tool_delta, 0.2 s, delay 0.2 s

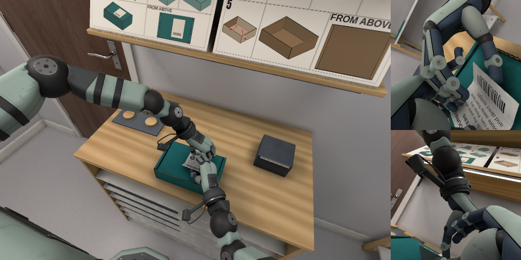R 7 544 330, -47 52 71, 16 -74 65, 31, tips 13 16 105, 20 59 106, 5 59 105, -9 34 55. L 33 568 376, 5 99 11, -94 1 35, 30, tips 12 -19 104, 18 -61 105, 4 -62 105, -10 -63 102. Base. Camera 645, 2 75 66, 100 -2 0

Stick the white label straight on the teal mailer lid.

R504494495500500500497t500504500i500500500m500500500r500500500 L502502508498501500508t501505501i500493501m500500500r500501500 B500500500
